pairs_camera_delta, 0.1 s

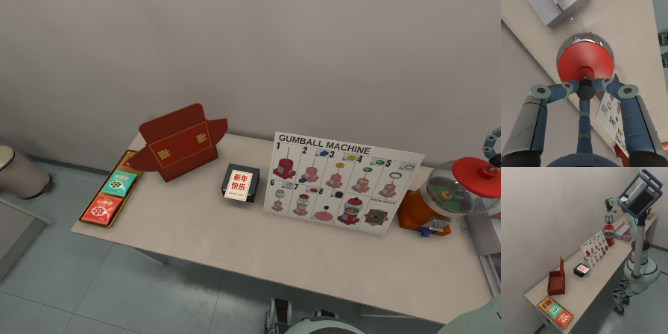R 600 -22 505, 4 60 80, -96 26 -14, 23, tips 0 -18 145, 18 10 146, -17 10 145. Base. Camera 736, 0 -56 -83

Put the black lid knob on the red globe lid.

position x=+2 y=+4 z=+5 rotation rx=-2.0 ry=+2.1 rz=-1.4 grip=-15 thumb thumb_x=+0 thumb_y=+18 thumb_z=-10 index index_x=-27 index_y=-13 index_z=-17 middle middle_x=+25 middle_y=-11 middle_z=-15 | base forward=+0 left=+0 turn_left=+0.0
